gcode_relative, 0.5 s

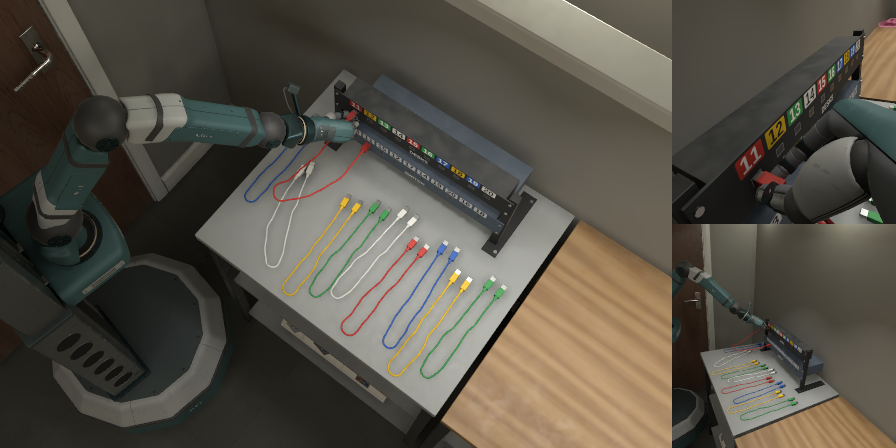R 705 -219 1010, 69 30 -66, 39 -92 -1, 1, tips 19 36 124, 16 58 126, 7 45 63. Base. Camera 112 -865 2480, 25 30 -92, 75 -67 -1

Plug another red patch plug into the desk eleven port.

G91 G1 X7.1 Y2.0 Z0.3 A-0.1 B0.0 C0.5 S0.0
M100 (thumb) -1.0 0.9 -1.2
M100 (index) 0.0 -1.2 -1.1
M100 (base) -0.2 0.0 -0.1
